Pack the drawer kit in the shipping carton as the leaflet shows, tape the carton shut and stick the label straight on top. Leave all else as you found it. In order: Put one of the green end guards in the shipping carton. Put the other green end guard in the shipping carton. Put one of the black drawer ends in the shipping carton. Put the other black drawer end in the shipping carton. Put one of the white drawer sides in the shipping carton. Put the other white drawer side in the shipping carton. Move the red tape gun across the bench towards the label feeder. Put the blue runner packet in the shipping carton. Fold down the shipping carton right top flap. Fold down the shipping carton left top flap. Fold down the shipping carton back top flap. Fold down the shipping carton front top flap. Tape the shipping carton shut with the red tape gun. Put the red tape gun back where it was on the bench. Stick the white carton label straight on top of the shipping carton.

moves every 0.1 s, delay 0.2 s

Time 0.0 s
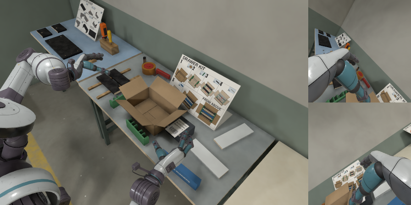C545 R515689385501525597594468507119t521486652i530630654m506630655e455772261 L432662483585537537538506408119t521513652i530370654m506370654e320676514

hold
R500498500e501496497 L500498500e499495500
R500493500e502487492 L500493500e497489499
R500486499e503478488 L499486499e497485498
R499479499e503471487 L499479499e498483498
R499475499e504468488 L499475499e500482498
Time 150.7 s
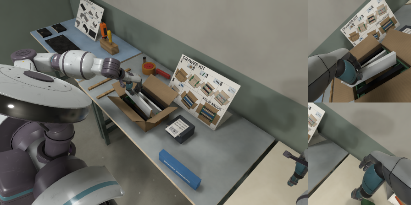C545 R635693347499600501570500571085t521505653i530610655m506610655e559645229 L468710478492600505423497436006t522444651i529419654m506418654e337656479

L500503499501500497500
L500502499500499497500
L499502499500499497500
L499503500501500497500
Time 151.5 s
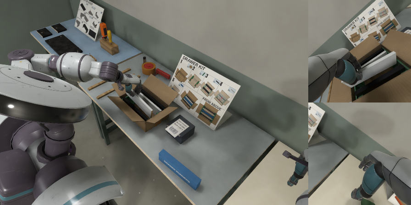C545 R635694347499600501570500571085t521505653i530610655m506610655e559645229 L468713478498600507423503436006t522444651i529419654m506418654e334655478

L504506496499500499500t501475488m501511496
L503504497
L500502499499500498500
L499502500
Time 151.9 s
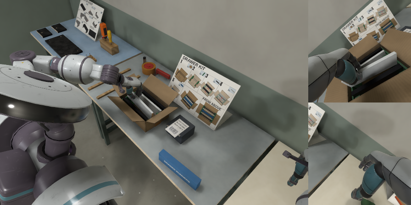C545 R635694347499600501570500571085t521505653i530610655m506610655e559645229 L470716477499600506424503436006t522444651i529419654m506418654e335657478

L499503501498500498500
L500502501
L499502502498500498500
L498503502498500498500
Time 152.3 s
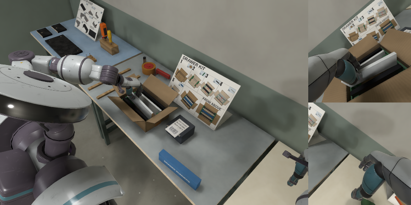C545 R635693347499600501570500571085t521505653i530610655m506610655e559645229 L469717477501600504424504436006t521444651i529419654m506418654e334656478

L498503502
L498503501498500499500
L499502501498500498500
L499502501
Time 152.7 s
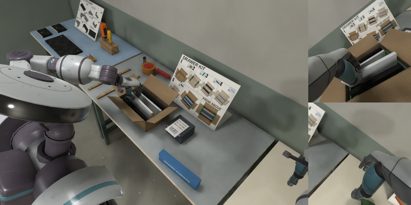C545 R635694347499600501570500571085t521505653i530610655m506610655e559645229 L469718478502600502424503436006t521444651i529419654m506418654e332655477

L499502501498500498500
L499502501
L499502502498500499500
L499502501499500499500
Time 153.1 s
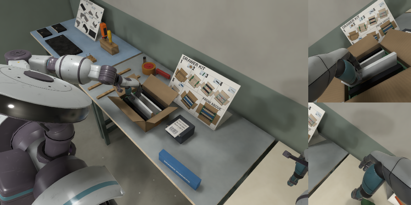C545 R635694347499600501570500571085t521505653i530610655m506610655e559645229 L469719478505600500424503435006t521444651i529419654m506418654e330655476

L498504502499500499500
L498507502499500499500
L498509502
L499510501
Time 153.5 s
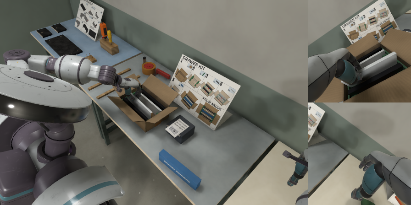C545 R635694347499600501570500571085t521505653i530610655m506610655e559645229 L468721479505600498424503435006t521444651i529419654m506418654e329654475

L499507501
hold
hold
hold
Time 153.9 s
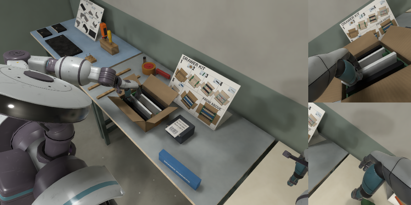C545 R635694347499600501570500571085t521505653i530610655m506610655e559645229 L468724479506600498424503435006t521444651i529419654m506418654e329654475

hold
hold
L501499500
hold
hold
L500499500
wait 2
L500500500
L500502500
L500504500
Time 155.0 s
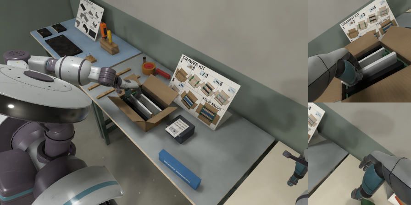C545 R635694347499600501570500571085t521505653i530610655m506610655e559645229 L468724479506600498424503435006t521444651i529419654m506418654e329654475

L500505500
L500504500
L500504500
L500503500
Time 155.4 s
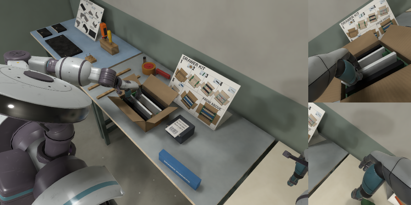C545 R635694347499600501570500571085t521505653i530610655m506610655e559645229 L468726479506600498424503435006t521444651i529419654m506418654e329655475

L500502500
hold
hold
hold
Lt501488495i501511497m500506498
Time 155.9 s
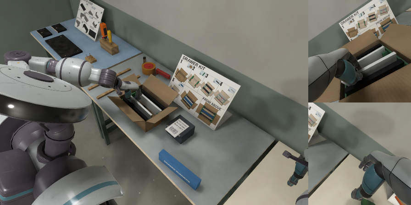C545 R635694347499600501570500571085t521505653i530610655m506610655e559645229 L468727479506600498424503435006t521444651i529419654m506418654e329655475

L500499500t501500500i500501500m500501500
L500498500t500501500i500499500m500499500
hold
L500498500t499499499i500499500m500499500
L500498500t500500499i500499500m500499500
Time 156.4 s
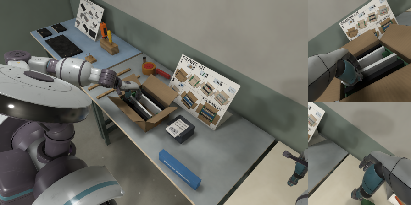C545 R635694347499600501570500571085t521505653i530610655m506610655e559645229 L468726479506600498424503435010t522447652i529417654m506417654e329655475

L501493501t500512501i500494500m500494500
L502486502t500521502i500490500m500491500
L504471503t500523502i501487501m500489501
L505459506500499500500t500518501i501489501m500491501
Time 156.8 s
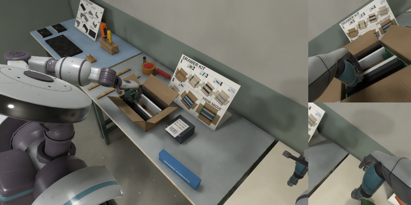C545 R635694347499600501570500571085t521505653i530610655m506610655e559645229 L468724479506600498424503435019t521453652i529414654m506413654e329655475

L507457518i501495500m500495500
L510466532500499501500i500499500m500499500e510496506
L513479546500499501500t500502500i500502500m500502500
L515489555500498501500i500502500
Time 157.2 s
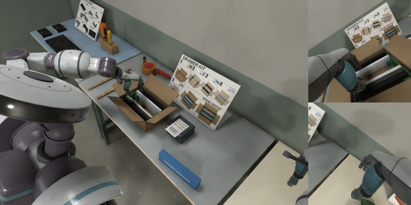C545 R635693347499600501570499571085t521505653i530610655m506610655e559645229 L470710484506600498424503435051t521474653i530402654m506403655e330653476

L515496558i500503500m500503500
L516495559501498500500i500503500
L516494558501498500500i500503500m500503500
L516495558i500503500e528508511
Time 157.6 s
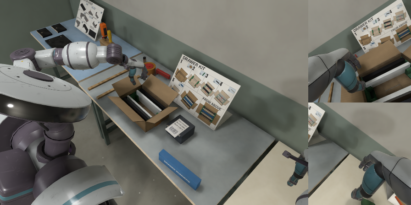C545 R635694347499600501570500571085t521505653i530610655m506610655e559645229 L477705505505600497425501434049t521475653i530405654m506406655e337655479

R500500500 L515495559501499501500
L515495559502498501500i500502500
L516495558
L516496558
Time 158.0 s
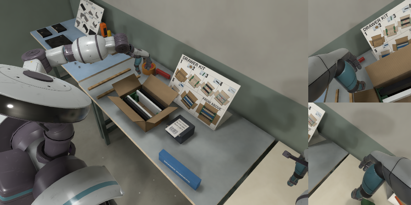C545 R635694347499600501570500571085t521505653i530610655m506610655e559645229 L483703528503600497426500432047t521475653i530408654m506408655e348658483

L515497558501498501500e539504510
L516500558e542503509
L519508556502498501500e546504508
L521519551502498501500
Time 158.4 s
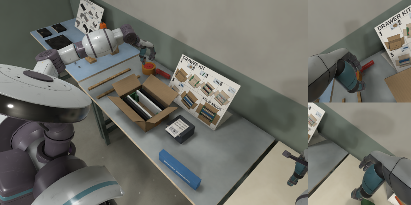C545 R635693347499600501570500571085t521505653i530610655m506610655e559645229 L490701551502600496428499431046t521475653i530409654m506408655e363662487

L522533542502498501500
L523543534502498501500
L522550526
L521551521502498501500
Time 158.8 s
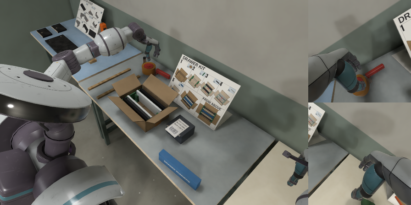C545 R635694347499600501570500571085t521505653i530610655m506610655e559645229 L499710570501600496429498430046t521475653i530409654m506408655e382664490

L517545516
L514535511
L508520506
L503508502
